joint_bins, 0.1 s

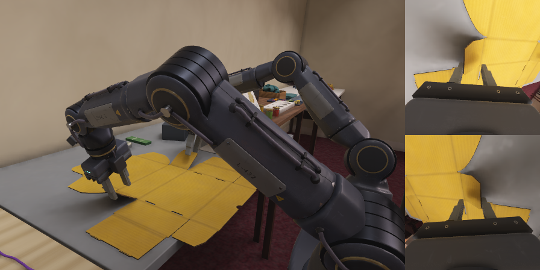R joints -6 48 -15 62 13 71 -9, 605 -176 50, 0 37 -93, 0 -93 -37, 41. L joints 7 47 12 63 -7 70 4, 605 170 50, 1 -37 -93, 1 -93 37, 41. Torso joints 374. Base. Camera 94 635 396, 48 -83 -28, -86 -51 5

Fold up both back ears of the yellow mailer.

122 128 128 128 128 128 134 93 122 128 128 127 128 129 134 94 128 128 128 128
